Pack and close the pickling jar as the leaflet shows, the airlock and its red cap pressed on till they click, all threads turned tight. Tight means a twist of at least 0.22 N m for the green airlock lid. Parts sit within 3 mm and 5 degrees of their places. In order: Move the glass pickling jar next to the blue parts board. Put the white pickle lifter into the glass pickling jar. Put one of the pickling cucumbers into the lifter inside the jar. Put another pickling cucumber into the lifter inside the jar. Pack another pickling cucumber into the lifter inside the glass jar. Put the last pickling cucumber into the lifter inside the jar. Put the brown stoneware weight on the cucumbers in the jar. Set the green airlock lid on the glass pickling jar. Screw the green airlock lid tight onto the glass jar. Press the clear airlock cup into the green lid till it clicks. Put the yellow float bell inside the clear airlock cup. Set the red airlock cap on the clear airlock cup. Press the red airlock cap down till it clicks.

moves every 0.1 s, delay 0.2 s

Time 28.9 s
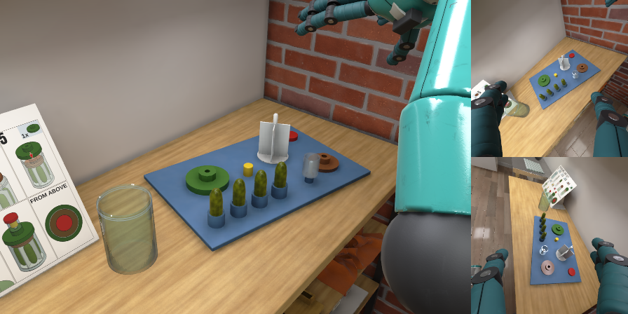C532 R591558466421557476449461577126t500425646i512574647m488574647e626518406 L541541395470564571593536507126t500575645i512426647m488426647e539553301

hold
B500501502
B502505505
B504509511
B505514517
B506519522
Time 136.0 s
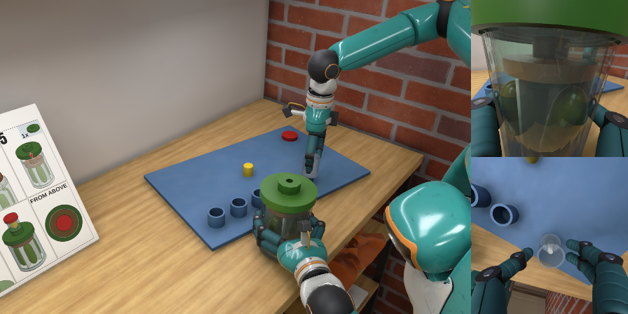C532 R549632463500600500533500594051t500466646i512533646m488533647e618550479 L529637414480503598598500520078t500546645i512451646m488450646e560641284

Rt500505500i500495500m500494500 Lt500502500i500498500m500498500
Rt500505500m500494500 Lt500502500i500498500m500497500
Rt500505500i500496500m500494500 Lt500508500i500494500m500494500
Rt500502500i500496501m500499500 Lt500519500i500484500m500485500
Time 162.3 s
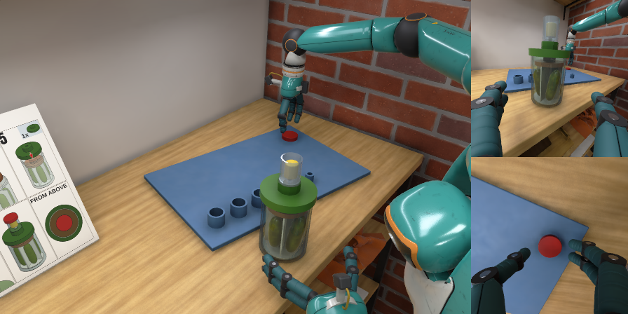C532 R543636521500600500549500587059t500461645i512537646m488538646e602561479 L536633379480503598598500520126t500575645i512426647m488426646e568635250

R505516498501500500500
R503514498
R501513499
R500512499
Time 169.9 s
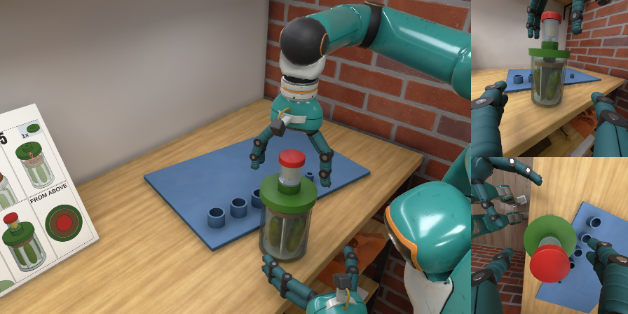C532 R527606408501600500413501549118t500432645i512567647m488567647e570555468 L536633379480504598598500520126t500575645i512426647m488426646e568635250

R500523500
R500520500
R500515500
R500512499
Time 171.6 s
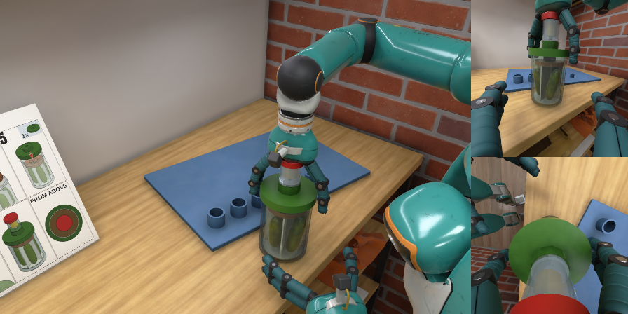C532 R527616408501600500413501549119t500432645i512568647m488568647e570560468 L536633379480504598598500520126t500575645i512426647m488426646e568635250

Rt500499501
hold
hold
R500490500t500505500i500496500m500496500
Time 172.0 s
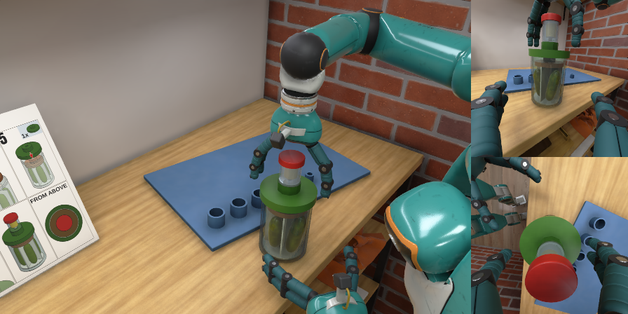C532 R527609408500600500413500549120t500431645i512568647m488568647e570557468 L536632379480503598598500520126t500575645i512426647m488426646e568635250

R500480500i500495500m500495500e500486499
R500475500t500504500
R500476500t500503500i500496500m500496500
R500481500i500496500m500496500
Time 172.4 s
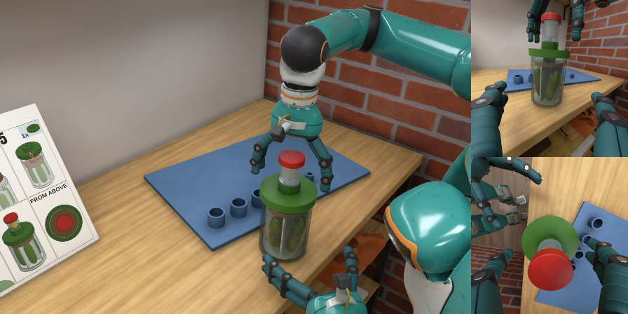C532 R527603408500600500413500549112t500435646i512564647m488564647e570552468 L536632379480503598598500520126t500575645i512426647m488426646e568635250

R500486500t500502500i500496500m500496500
R500493500t500503500i500496500m500496500
Rt500503500i500496500m500496500
Rt500503500i500496500m500496500
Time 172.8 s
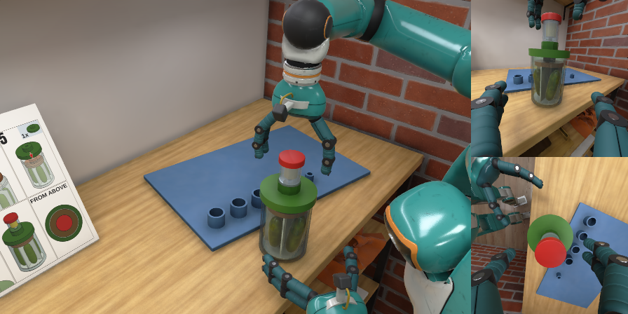C532 R528596408500600500413500549105t500438646i512559647m488559647e570549467 L536632379480503598598500520126t500575645i512426647m488426646e568635250

Rt500503500i500496500m500496500
Rt500503500i500495500m500495500
Rt500503500i500495500m500495500
Rt500503500i500495500m500495500
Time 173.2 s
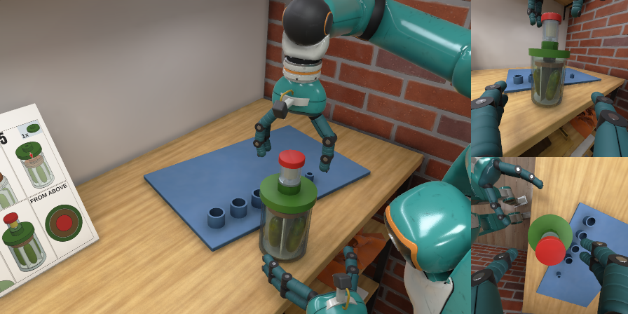C532 R528596408500600500413500549096t500442646i512555647m488555647e570549467 L536632379480503598598500520126t500575645i512426647m488426646e568635250

Rt500504500i500495500m500495500
Rt500504500i500495500m500495500
Rt500504500i500495500m500495500
Rt500504500i500495500m500495500
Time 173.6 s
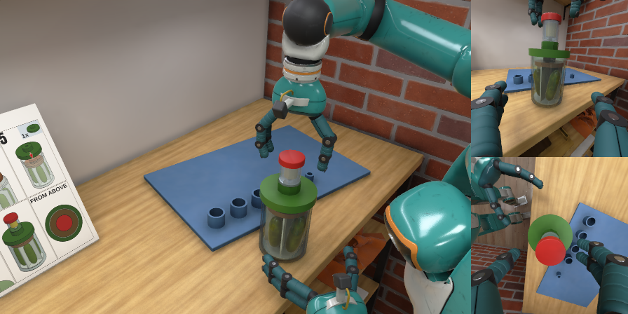C532 R528596408500600500413500549086t500446646i512549647m488549647e570549467 L536632379480503598598500520126t500575645i512426647m488426646e568635250

Rt500504500i500495500m500495500
Rt500504500i500495500m500495500
Rt500504500i500495500m500495500
Rt500504500i500495500m500495500
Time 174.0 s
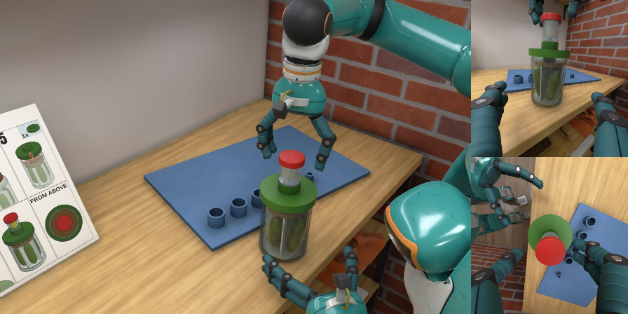C532 R528596408500600500413500549076t500450646i512543647m488543647e570549467 L536632379480503598598500520126t500575645i512426647m488426646e568635250

Rt500504500i500495500m500495500
Rt500504500i500495500m500495500
Rt500504500i500495500m500495500
Rt500505500i500495500m500495500
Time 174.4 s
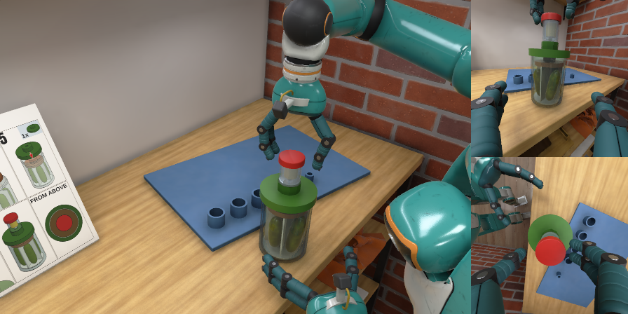C532 R528596408500600500413500549065t500455646i512537647m488537647e570549467 L536632379480503598598500520126t500575645i512426647m488426646e568635250

Rt500505500i500495500m500495500
Rt500505500i500495500m500495500
Rt500505500i500495500m500495500
Rt500505500i500495500m500495500
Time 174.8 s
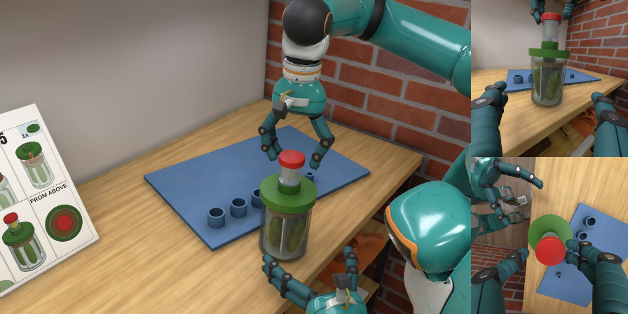C532 R528596408500600500413500549054t500461646i512532647m488532647e570549467 L536632379480503598598500520126t500575645i512426647m488426646e568635250

Rt500505500i500499500m500499500
R501500500t500505500
Rt500505500
Rt500506500
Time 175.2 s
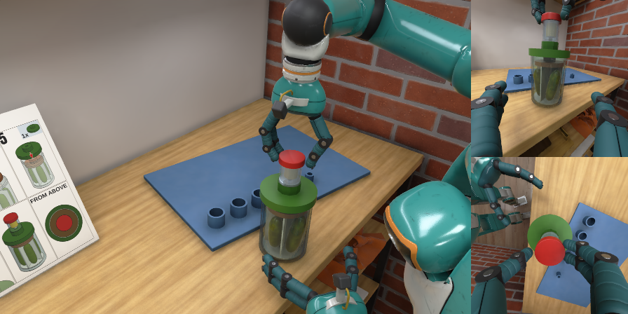C532 R527596408500600500413500549046t500467646i512529647m488529647e570549467 L536633379480503598598500520126t500575645i512426647m488426646e568635250

Rt500506500
Rt500502499i500497499m500497499
Rt500505498i500493498m500493498
Rt500509497i500490498m500490498
Rt500511497i500490498
R500499500m500491498
R500497500
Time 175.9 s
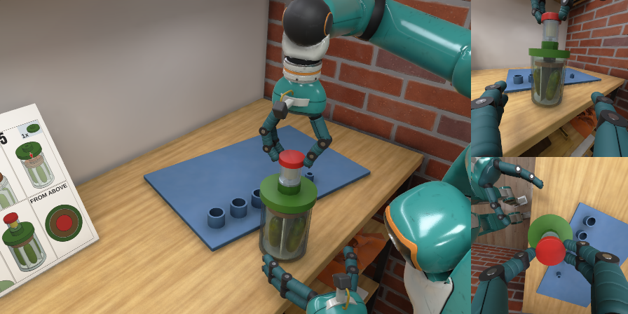C532 R528596408500600500413500549040t500471645i512529646m488529646e570549467 L536633379480503598598500520126t500575645i512426647m488426646e568635250

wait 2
R500499500t500508498i500493499m500493499
R500501500t500503500i500498500m500498500
Rt500499500i500501500m500501500
R500498500t500498500i500502500m500502500
R500489501t500497500i500503500m500503500
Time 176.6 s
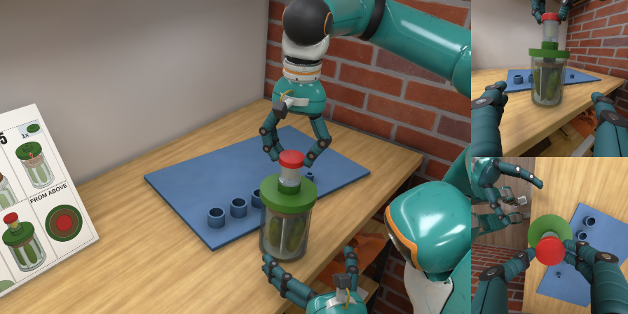C532 R528596408500600500413500549042t500470646i512529647m488529647e570549467 L536632379480503598598500520126t500575645i512426647m488426646e568635250

R502479503t500496500i500504500m500504500
R510478515t500488500i500511500m500511500
R519483528t500488500i500511500m500511500
R526488539
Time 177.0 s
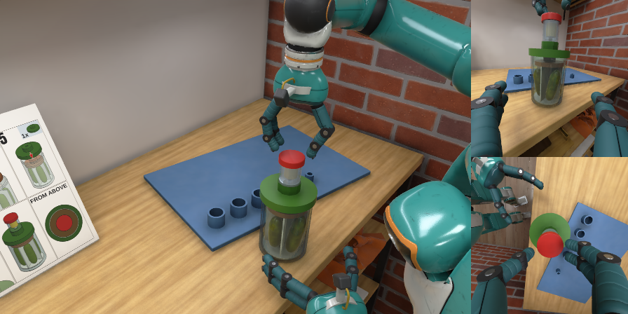C532 R529589410500600500413500549053t500464646i512535647m488535647e573546468 L536633379480503598598500520126t500575645i512426647m488426646e568635250

R528490542
R526492538
R522494532
R516496524
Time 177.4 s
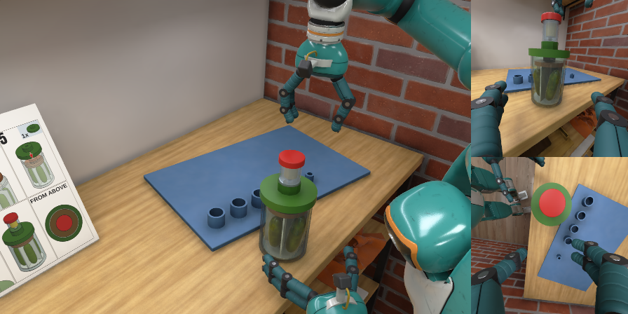C532 R541584426500600500413500549070t500456646i512542647m488542647e595542476 L536632379480503598598500520126t500575645i512426647m488426646e568635250

R511497517
R505498509
hold
R500500500
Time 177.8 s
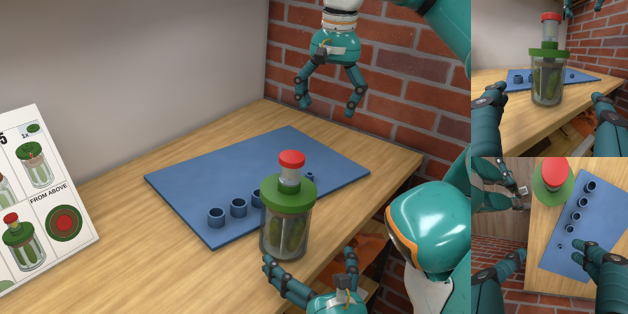C532 R547583434500600500413500549070t500456646i512543647m488543647e605540477 L536633379480503598598500520126t500575645i512426647m488426646e568635249

hold
hold
hold
hold
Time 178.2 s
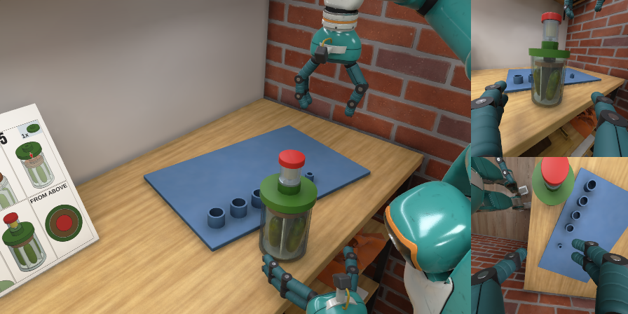C532 R547583434500600500413500549070t500456646i512543647m488543647e605540477 L536633379480503598598500520126t500575645i512426647m488426646e568635250

hold
hold
hold
hold
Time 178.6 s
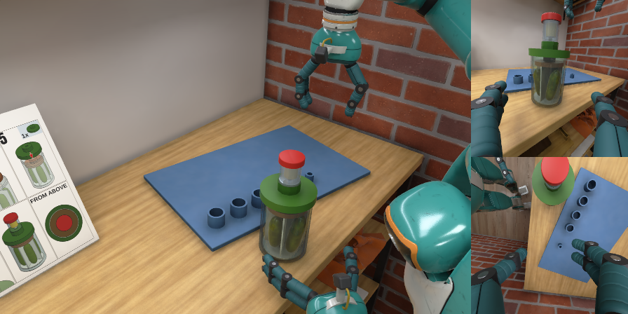C532 R547583434500600500413500549070t500456646i512543647m488543647e605540477 L536633379480503598598500520126t500575645i512426647m488426646e568635250

done
